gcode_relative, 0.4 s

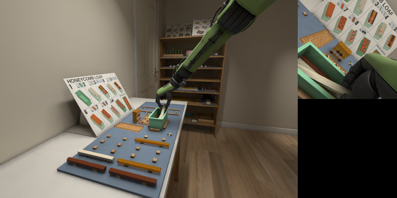R 57 -784 98, -14 -16 -98, 76 -65 -1, 9, tips 15 35 125, 24 59 126, 6 59 125, -10 43 55. Base. Camera 422 -135 330, -38 -89 -25, -92 39 -1

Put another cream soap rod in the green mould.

G91 G1 X4.4 Y2.8 Z-4.6 A-1.0 B1.3 C-0.6 S0.0
